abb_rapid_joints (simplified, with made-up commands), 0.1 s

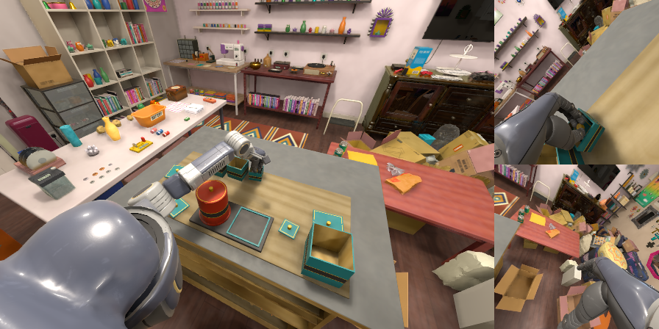R joints 50 97 -39 67 57 -105 17, 560 -403 382, 0 0 -100, 97 -25 0, 96, tips 15 -12 123, 21 106 124, 4 106 125, -13 107 122, -28 104 102. L joints 58 62 -69 77 46 -62 11, 617 365 57, 6 6 -100, -100 1 -6, 5, tips 15 -35 124, 24 -55 125, 6 -57 125, -10 -42 58, -21 -41 53. Torso joints 577. Base. Head 36 40. Camera 103 49 588, 62 45 -64, 58 -81 0
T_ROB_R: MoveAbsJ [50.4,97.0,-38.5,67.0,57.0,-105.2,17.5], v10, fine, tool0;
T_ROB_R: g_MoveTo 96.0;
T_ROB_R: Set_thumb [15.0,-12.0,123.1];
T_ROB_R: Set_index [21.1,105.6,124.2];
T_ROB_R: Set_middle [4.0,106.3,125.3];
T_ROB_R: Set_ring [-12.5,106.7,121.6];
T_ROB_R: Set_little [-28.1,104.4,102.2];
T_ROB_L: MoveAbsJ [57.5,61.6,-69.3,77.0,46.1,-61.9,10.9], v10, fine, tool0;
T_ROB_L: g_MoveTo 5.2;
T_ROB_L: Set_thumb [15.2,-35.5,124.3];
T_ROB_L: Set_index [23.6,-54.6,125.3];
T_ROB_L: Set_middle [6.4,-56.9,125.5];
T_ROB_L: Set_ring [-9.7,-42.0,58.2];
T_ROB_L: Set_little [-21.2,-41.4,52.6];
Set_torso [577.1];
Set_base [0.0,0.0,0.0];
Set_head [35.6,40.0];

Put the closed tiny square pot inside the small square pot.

T_ROB_L: g_MoveTo 6.3;
T_ROB_L: Set_thumb [15.1,-34.3,124.4];
T_ROB_L: Set_index [23.7,-56.6,125.3];
T_ROB_L: Set_middle [6.4,-58.9,125.5];
T_ROB_L: Set_ring [-9.8,-42.0,58.3];
T_ROB_L: Set_little [-21.7,-41.6,52.4];
Set_base [0.0,-0.1,0.0];
Set_head [35.4,39.9];
